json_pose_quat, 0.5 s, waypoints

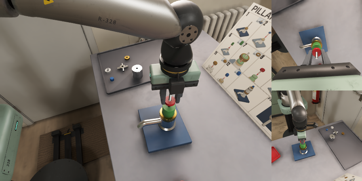R 674 -58 165, 0 0 -100, 96 -26 0, 30. Base. Camera 527 -292 530, 13 63 -76, 95 -31 -9
{"arm": {"position": [0.674, -0.058, 0.165], "rotation": [0.001, 0.795, 0.607, 0.001], "gripper": 0.030}, "base": [0.000, 0.000, 0.000]}

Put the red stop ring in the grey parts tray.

{"arm": {"position": [0.669, -0.037, 0.237], "gripper": 0.000}}
